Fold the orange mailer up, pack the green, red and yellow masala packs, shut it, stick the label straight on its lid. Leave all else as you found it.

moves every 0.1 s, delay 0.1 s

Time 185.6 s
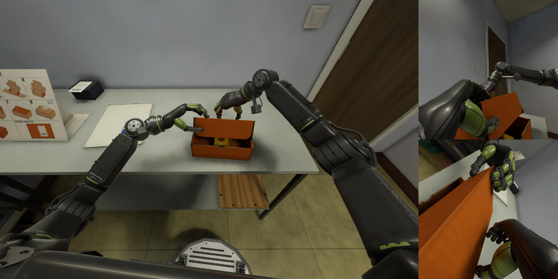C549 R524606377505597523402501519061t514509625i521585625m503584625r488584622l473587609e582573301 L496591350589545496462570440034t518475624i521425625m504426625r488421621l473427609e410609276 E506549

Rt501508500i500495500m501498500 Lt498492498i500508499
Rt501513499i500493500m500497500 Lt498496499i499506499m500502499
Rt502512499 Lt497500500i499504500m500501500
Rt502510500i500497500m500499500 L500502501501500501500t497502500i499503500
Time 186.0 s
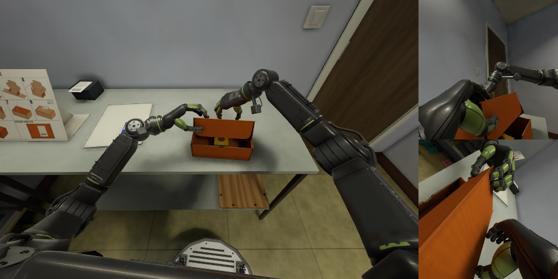C549 R524606377505597523402501519054t513512624i521581625m504581625r488584622l473587609e582573301 L496591350589545496462570440032t518473623i521426625m504427625r488422621l473429609e410610276 E506549

Rt502505500i500499500m500501500 L499504500502500500500t497502500i500502500m500500501
Rt502499500i501502500 L499506498504499500500t497502501
Rt501497500m500502500 L499510495507499500500t496502501i500501500m500499500
Rt501496500i501503500 L499513492509500500500
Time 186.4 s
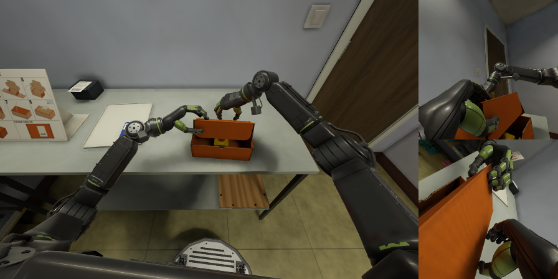C549 R524607377504597523402499519050t514517624i520580625m504582625r488584622l473587609e582574300 L496593348589545499462574444034t519475624i521426625m504427626r488422621l473429609e411612273 E506549

Rt502495500 L499516492507500500500t496503500l500499500
L499516492t496506500i500498500m500497500l500494500e503507489
Ri501503500 L499515492498500500500t496508500i500497500m500497500l500492500e498503491
Rt502496500m500501500 L498513491494500501500t496507500i500496500m500497500l500493500
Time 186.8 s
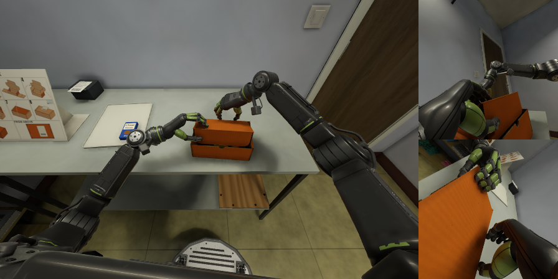C549 R524607377504597523402499519052t513515624i520580625m504583625r488584622l473587609e582574300 L496600345590545501463576447041t519480624i521425625m504424625r488422621l473424609e412615267 E506549

R502499498 L498511489490501501500t495505500l500496500
R504495499t502496501 L498510489488501501500t495506500i500497500m500497500r499499500l500496500
R508486501501500500500i500502500 L499510489489500501500t498504500r499500500
R512479501502501501500t500505500i500494500m500493500r500488500l500488500 L499512489491500502500
